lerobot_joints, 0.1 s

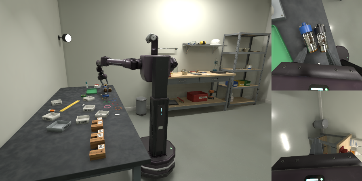R joints 39 -10 38 96 -47 -91 100, 651 -329 1048, 68 10 -73, 73 -3 68, 0. L joints 110 73 -119 70 -70 28 -114, 511 503 968, 21 -31 -93, -42 -88 20, 64. Torso joints 745. Base. Camera -1441 605 1359, 94 -25 -25, -26 -97 0
{"right_j1.pos": 38.7, "right_j2.pos": -9.8, "right_j3.pos": 38.1, "right_j4.pos": 96.4, "right_j5.pos": -46.6, "right_j6.pos": -90.6, "right_j7.pos": 99.7, "right_grip.pos": 0, "left_j1.pos": 109.6, "left_j2.pos": 73.0, "left_j3.pos": -119.1, "left_j4.pos": 69.5, "left_j5.pos": -70.2, "left_j6.pos": 27.7, "left_j7.pos": -114.3, "left_grip.pos": 58, "t1.pos": 744.5, "forward.pos": 0.0, "left.pos": 0.0, "turn_left.pos": 0.0}

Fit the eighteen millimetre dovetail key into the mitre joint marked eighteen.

{"right_j1.pos": 38.7, "right_j2.pos": -10.4, "right_j3.pos": 38.5, "right_j4.pos": 97.1, "right_j5.pos": -46.8, "right_j6.pos": -91.1, "right_j7.pos": 99.5, "right_grip.pos": 0, "left_j1.pos": 109.9, "left_j2.pos": 73.7, "left_j3.pos": -119.1, "left_j4.pos": 70.1, "left_j5.pos": -70.5, "left_j6.pos": 27.4, "left_j7.pos": -114.4, "left_grip.pos": 58, "t1.pos": 744.5, "forward.pos": 38.7, "left.pos": -1.9, "turn_left.pos": -0.1}
